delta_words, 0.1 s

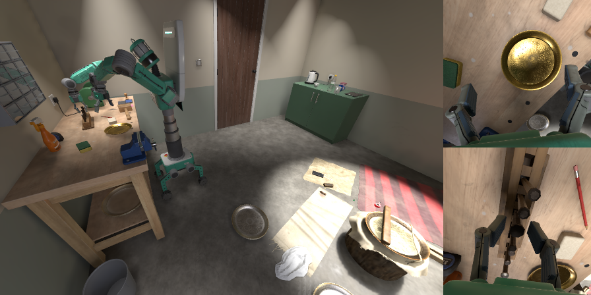R -1149 524 1273, 0 100 0, 83 0 56, 36. L -847 445 1126, -21 98 4, 23 0 97, 116. Base. Camera 1515, 1 57 82, 100 -1 0

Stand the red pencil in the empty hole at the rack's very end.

R right 2 up 22 away 1 L right 0 B500500500
